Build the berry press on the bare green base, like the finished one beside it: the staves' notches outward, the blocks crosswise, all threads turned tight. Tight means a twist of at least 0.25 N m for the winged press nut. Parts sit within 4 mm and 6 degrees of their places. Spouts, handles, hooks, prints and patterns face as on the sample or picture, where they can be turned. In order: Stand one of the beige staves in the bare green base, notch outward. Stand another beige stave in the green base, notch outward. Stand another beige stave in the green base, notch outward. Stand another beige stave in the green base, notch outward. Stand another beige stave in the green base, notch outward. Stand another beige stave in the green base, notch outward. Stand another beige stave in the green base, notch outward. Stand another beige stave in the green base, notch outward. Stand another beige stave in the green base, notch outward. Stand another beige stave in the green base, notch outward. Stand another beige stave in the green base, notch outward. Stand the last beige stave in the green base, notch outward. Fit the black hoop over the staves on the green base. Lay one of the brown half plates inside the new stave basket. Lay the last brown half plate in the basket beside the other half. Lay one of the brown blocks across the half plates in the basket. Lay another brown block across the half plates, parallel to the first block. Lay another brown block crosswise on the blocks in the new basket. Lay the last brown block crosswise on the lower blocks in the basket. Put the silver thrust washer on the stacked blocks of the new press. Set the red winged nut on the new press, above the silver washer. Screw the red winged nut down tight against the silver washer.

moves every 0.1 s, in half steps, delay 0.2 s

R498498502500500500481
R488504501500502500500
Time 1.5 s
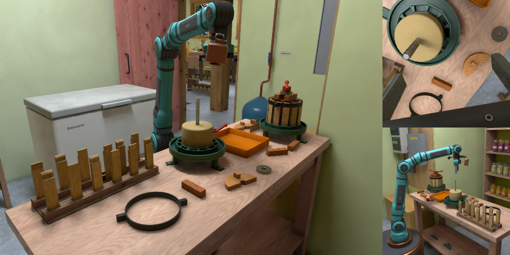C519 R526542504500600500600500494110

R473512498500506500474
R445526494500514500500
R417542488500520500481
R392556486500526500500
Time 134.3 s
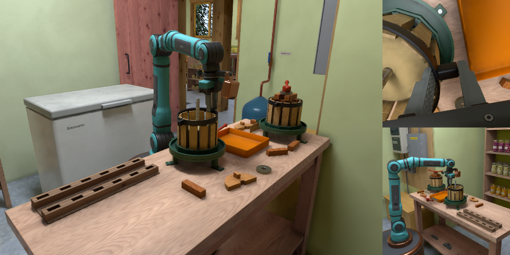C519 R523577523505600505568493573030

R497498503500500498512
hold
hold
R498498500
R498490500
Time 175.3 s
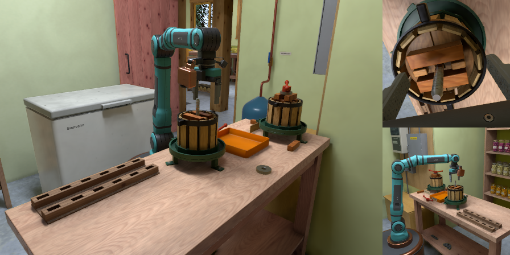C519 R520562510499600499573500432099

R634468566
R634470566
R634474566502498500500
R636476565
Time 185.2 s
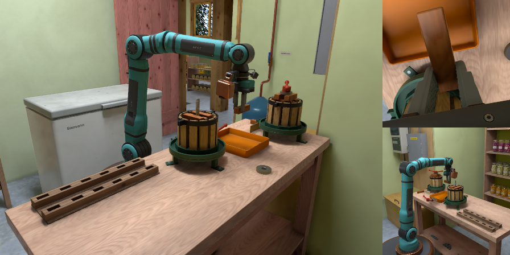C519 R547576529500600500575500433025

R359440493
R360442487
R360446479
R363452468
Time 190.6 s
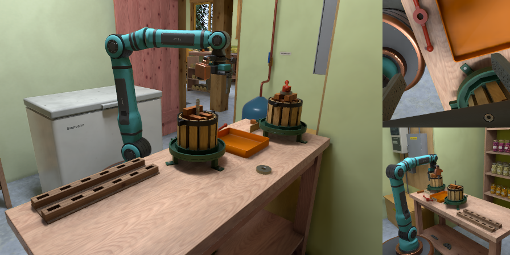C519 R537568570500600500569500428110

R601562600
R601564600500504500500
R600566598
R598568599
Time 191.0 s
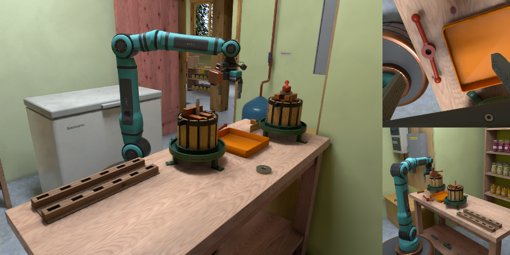C519 R553577586499600499569500427110

R598572597502502498500
R598574595502502498500
R599576592
R597578591502502500500
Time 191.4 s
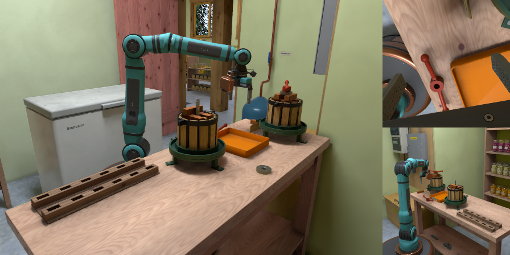C519 R569588602499600499567500426110

R598582588502504500500
R595586583
R591586576
R583582567
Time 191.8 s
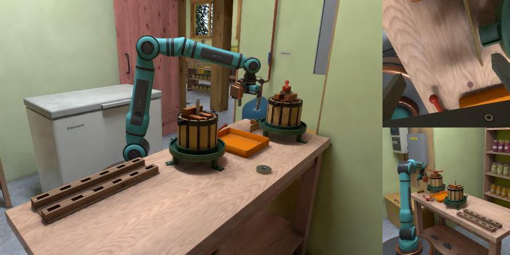C519 R585601616499600500566500425110

R567568552
R549550536
R527528520500502498500
hold
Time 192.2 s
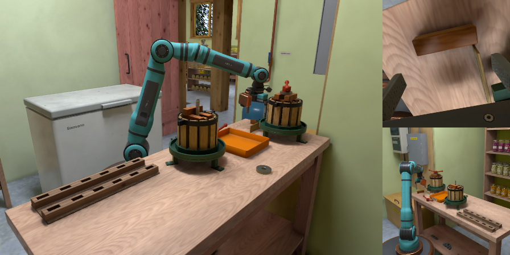C519 R598614626499600500566500425110

R503502503
hold
hold
hold
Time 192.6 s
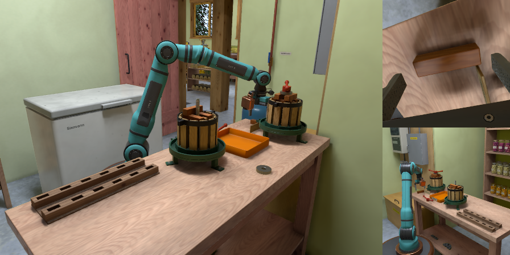C519 R601616628500600500565500424110

hold
hold
R498498500
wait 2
R500516500
R500532498
R500542498
R498538500
R498524500
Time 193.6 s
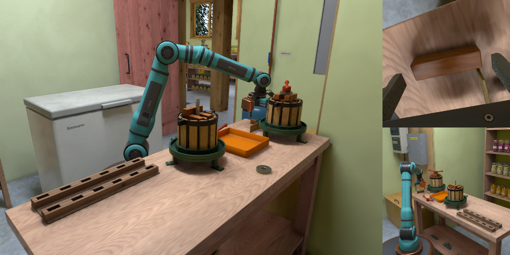C519 R601621627500600500565500424110

hold
hold
R498500500500498500460
R498498502500498500460
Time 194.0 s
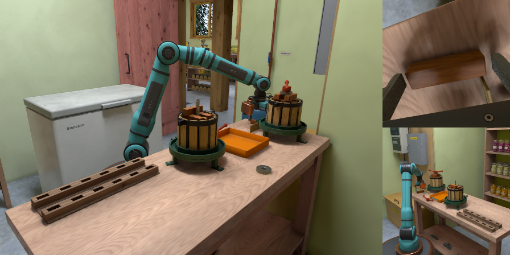C519 R601624627500600500565500424110

R498498502500500500460
R498498502500500500490
R498494500500500500490
R498482500500500500490
R498462500
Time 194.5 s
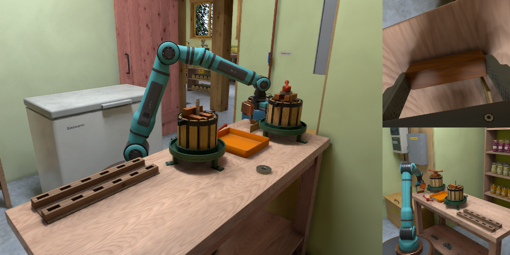C519 R601624627500600500566500424093

R495432497500494500500
R488406491500488500500
R473396471500478500500
R453404449500470500500
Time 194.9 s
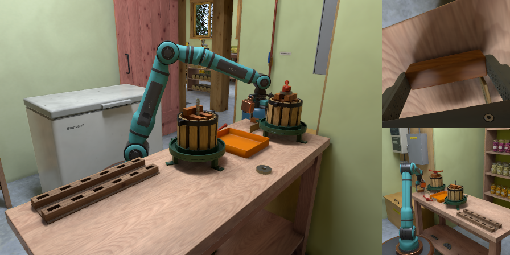C519 R601618627500600500567500425093

R437420424500464500500
R425436406500460500500
R418448394500458500500
R417454388498458500500
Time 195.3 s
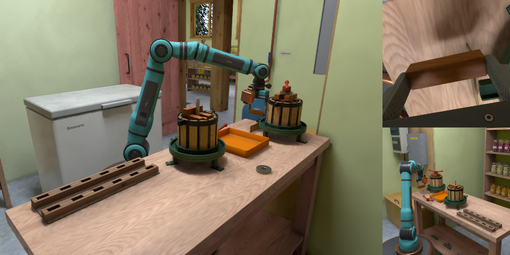C519 R593603619500600500578500437093

R418458385498458500500
R420458385498458500500
R422460384498458500500
R424458382498458500500
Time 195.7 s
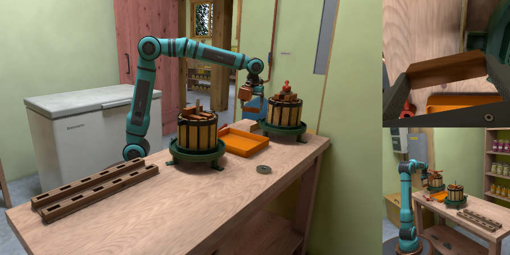C519 R582597603500600500589500455093

R424458382498458500500
R426458382498458500500
R428456381500458500500
R430454381498458500500
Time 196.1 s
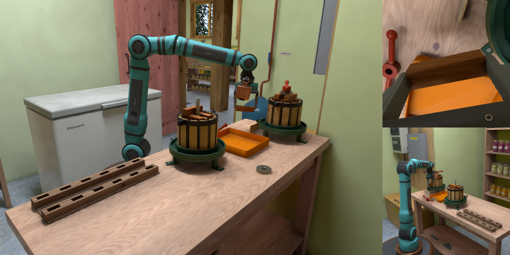C519 R569590581500600500598500480093

R430452381498458500500
R432452380498458500500
R432452380498458500500
R434450380500458500500
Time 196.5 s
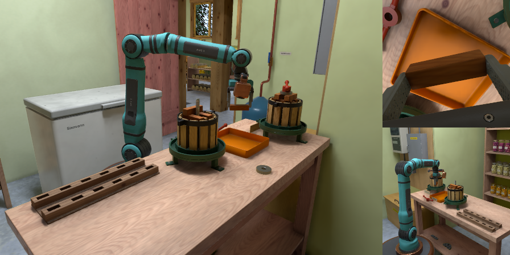C519 R559584565500600500600500501093

R434450380498458500500
R434448380498456500500
R434448380498456500500
R432448380498458500500
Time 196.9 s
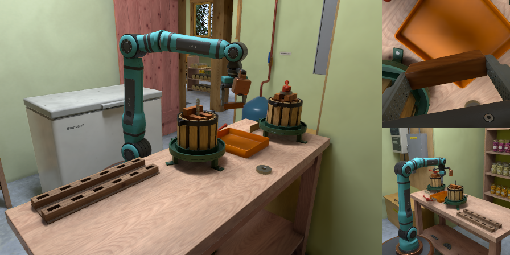C519 R548576545500600501597500524093

R432450380500458500500
R428452381498458500500
R422456384498458500500
R414462392498458500500
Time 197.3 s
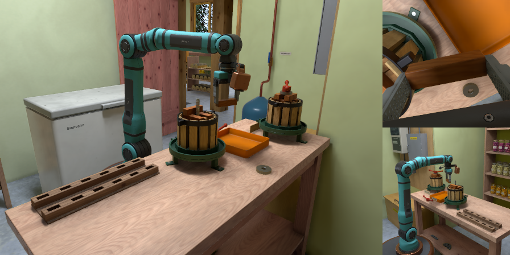C519 R536567523500600501587500550093

R405478409500462500500
R403492428500468500500
R416504454498478500500
R435510476498488500500
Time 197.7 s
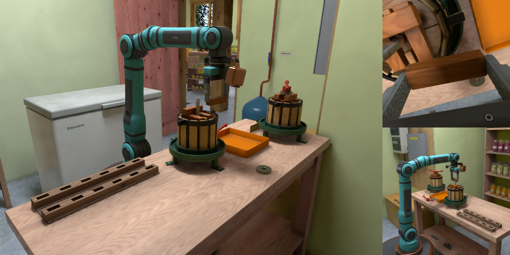C519 R523562506500600501573500568093

R461508490
R479504499
hold
hold
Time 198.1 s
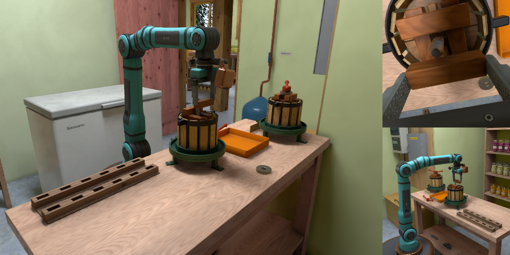C519 R513564501500600500568500573093

hold
hold
hold
hold
R499496504
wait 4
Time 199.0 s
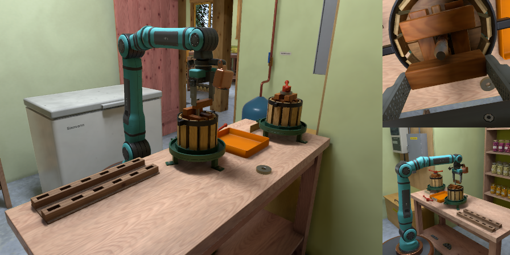C519 R512564502500600500568500573093

R498506502
R498516502
R498526502
R498532500
R498532502
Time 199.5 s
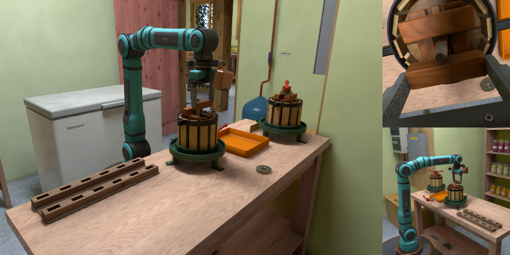C519 R512566502500600500568500573093

R498532502
R498526502
R498520502
hold
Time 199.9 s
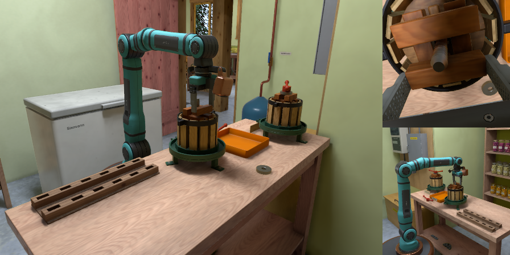C519 R512572502500600500568500573093

hold
hold
R498500502500500500510
R498500502500500498506
hold
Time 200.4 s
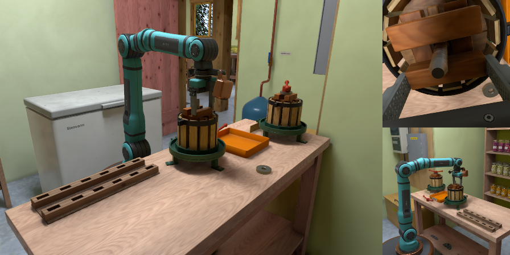C519 R512573502500600500568500573093

hold
R497488503
R498474500
R508458498
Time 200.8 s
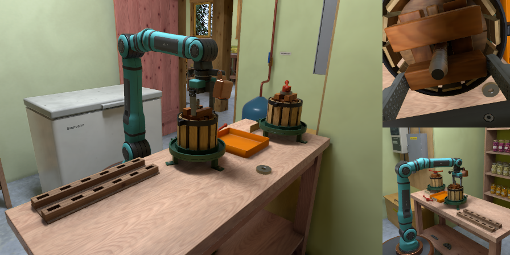C519 R512573502501600500568500573099

R525446492
R550456486500498500500
R575480479500496500500
R592516473500494502500
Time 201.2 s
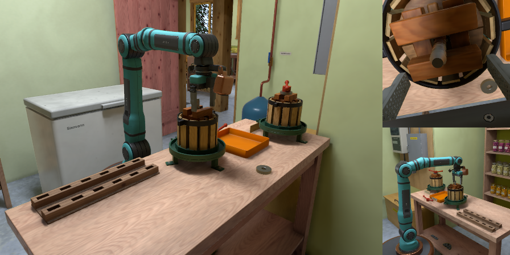C519 R514568501501600500568500573099

R600552469500494500500
R600580471500492500489
R594598472
R591606475500492500490
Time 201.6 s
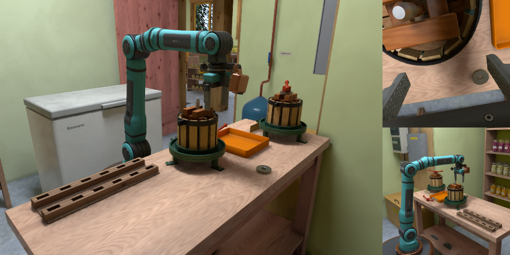C519 R527569497500600500566500575099

R588608474500492500500
R588608474500492498500
R588608474500492498500
R590606473500494498500
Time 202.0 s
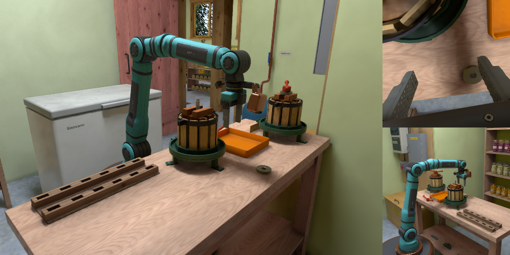C519 R544588491499600500562500578078

R592606473500492500500
R592602473
R586596474500494498500
R573580479500494498500
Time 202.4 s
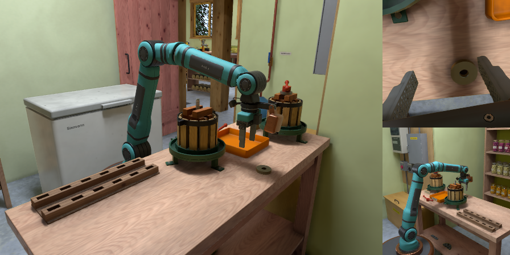C519 R559605487500600500559500581078

R554560486
R535538490
hold
R506506499
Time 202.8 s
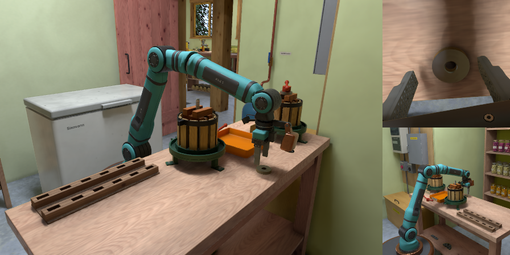C519 R571618483500600500557500582078

hold
hold
R498514502
R498528502
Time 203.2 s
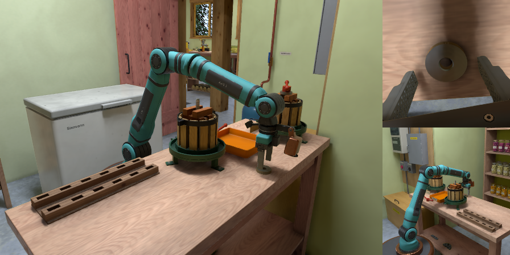C519 R572620483500600500557500582078

R498538502
R498534500
R498522500
hold
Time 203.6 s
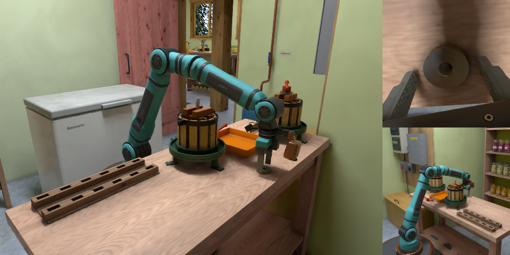C519 R573625483500600500557500582078

R498502502
R498498502498500500460
R498498502498500500460
R498496502500500500460
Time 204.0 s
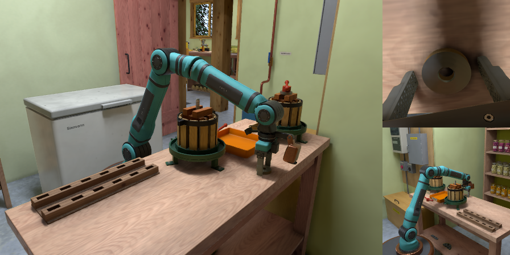C519 R572627483500600500557500582070

R498496502500500500490
R498494502500500500490
R498482502500500500490
R497462503
R487432505
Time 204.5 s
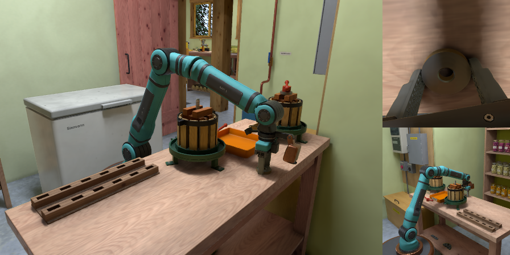C519 R572627483500600500557500582057

R474406510500498500500
R456386516
R441378522500496500500
R430378526500496500500
